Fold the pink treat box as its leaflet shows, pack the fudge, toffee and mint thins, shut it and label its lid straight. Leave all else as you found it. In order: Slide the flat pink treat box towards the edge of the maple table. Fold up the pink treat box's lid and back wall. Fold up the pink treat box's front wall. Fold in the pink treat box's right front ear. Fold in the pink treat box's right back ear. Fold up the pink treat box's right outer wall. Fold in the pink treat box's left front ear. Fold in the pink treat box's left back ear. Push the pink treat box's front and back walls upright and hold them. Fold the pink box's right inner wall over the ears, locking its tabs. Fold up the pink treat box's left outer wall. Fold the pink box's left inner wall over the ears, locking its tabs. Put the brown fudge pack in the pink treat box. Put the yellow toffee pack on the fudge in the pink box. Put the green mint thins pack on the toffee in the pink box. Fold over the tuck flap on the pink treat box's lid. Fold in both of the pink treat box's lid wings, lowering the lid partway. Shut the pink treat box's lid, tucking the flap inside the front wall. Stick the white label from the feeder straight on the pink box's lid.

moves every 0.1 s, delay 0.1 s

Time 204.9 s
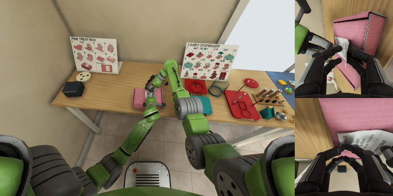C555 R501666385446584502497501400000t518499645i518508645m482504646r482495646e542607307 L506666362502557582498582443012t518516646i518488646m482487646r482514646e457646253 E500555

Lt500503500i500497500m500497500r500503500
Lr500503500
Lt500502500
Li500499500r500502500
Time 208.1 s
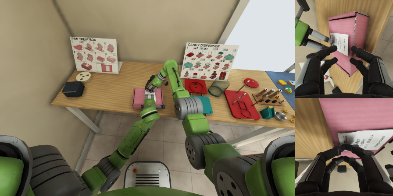C555 R501666385446584502497501400000t518499645i518508645m482504646r482495646e542607308 L502661351502566575499575434037t518527647i518474647m482474647r482526647e455645250 E500555

L453483482504500500500
L455484484504500500500
L472490490
L490497497
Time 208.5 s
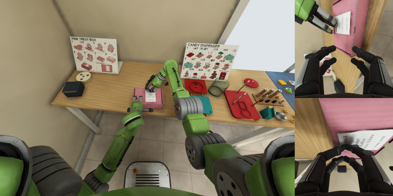C555 R502666385446584502497501400000t518499645i518508645m482504646r482495646e542607308 L484654344502562578499579438040t518528647i518472647m482472647r482528647e445644237 E500555

hold
hold
hold
hold
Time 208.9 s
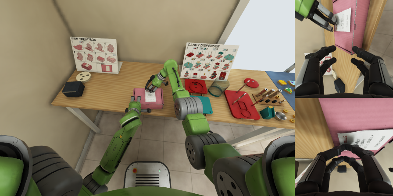C555 R501666385446584502497501400000t518499645i518508645m482504646r482495646e542607308 L483653344502562579499579438040t518528647i518472647m482472647r482528647e444644235 E500555

R500499496
R501488495499500499500t501522486i500465478r500535476
R501487496500500494500t501514491i500475486m500475484r500525485
R500492496500500488500t500497498i500495496m500497496r500504496
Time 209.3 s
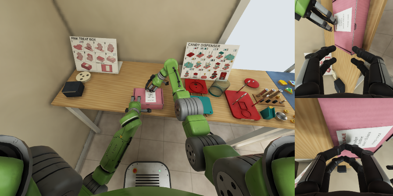C555 R502664383447585502497500400000t518498645i518508645m482504646r482494646e542606305 L483654344502562578499578438040t518528647i518472647m482472647r482528647e444644233 E500555

R499499495500500485500t500485501i500510501m500513501r500489501
R499500495500500484500t500485502i500512502m500514501r500487501
R499501496500500484500t500489502
R499501497499500484500
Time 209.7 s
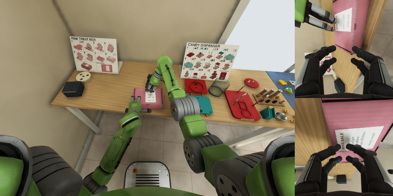C555 R502664382467594501497500400016t518483646i518516646m482515646r482485646e538604305 L483653344502562579499579438040t518528647i518472647m482472647r482528647e444644234 E500555

R499502496499500484500i500502500
R499502496500500484500m500501500
R500502495500500484500
R500502496500500485500
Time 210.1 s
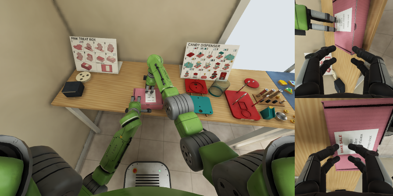C555 R502665381489599500497500400021t518481647i518519647m482519646r482481647e531601306 L483654343502562579499579438040t518528647i518472647m482472647r482528647e444644233 E500555

R499509497500500491500
R500515498
R501512499
hold
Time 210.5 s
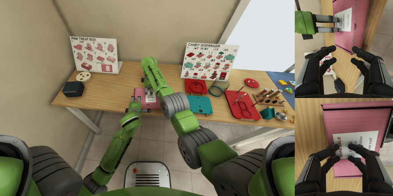C555 R503668380500600500497500400020t518482646i518519647m482519646r482482646e527601307 L483654344502562579499579438040t518528647i518472647m482472647r482528647e444644234 E500555

R501498497
R503491497t500498501r500498501
R513489499
R523494499
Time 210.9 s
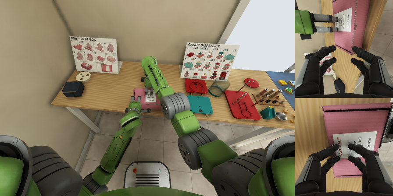C555 R505666380500600500497500400021t518481647i518519647m482519646r482481647e528600306 L483654343502562578499578438040t518528647i518472647m482472647r482528647e444644233 E500555

R519506498
R508513498
R501511498
hold
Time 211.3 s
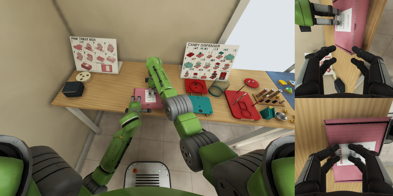C555 R509668380500600500497500400020t518482646i518519647m482519646r482482646e530603306 L483653344502562579499579438040t518528647i518472647m482472647r482528647e444644234 E500555

R500498498
R500492496
R499490484
R499493469
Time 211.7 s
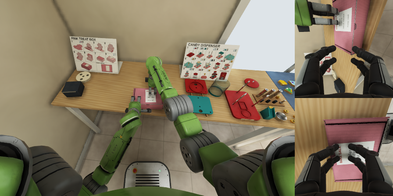C555 R509667379500600500497500400022t518481647i518519647m482519646r482481647e530602305 L483654343502562578499578438040t518528647i518472647m482472647r482528647e444644233 E500555

R500497460
R500499462
R500507475
R499515491
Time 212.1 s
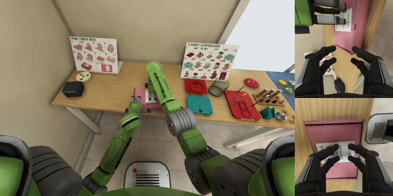C555 R509666365500600501497501400022t518481647i518519647m482519646r482481647e532608292 L483653344502562579499579438040t518528647i518472647m482472647r482528647e444644234 E500555

R500512500
hold
R500496498
R498489498
